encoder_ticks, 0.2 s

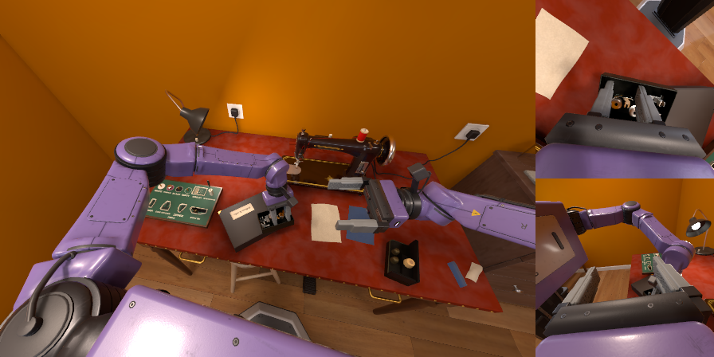R joints 137 54 26 121 49 -67 73, 382 -72 332, -21 97 -7, 98 22 1, 94. L joints 90 29 68 91 91 78 -115, 449 56 68, -29 -22 -93, -57 82 -2, 40. Torso joints 735. Base. Camera 124 20 695, 61 16 -78, 26 -97 0
3610,2658,2346,3424,2602,1280,2878,94,3074,2375,2817,3081,3084,2930,743,40,735,0,0,2048

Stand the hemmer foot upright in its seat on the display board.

3610,2658,2346,3424,2602,1280,2878,94,3069,2374,2815,3073,3084,2927,737,40,735,0,0,2048
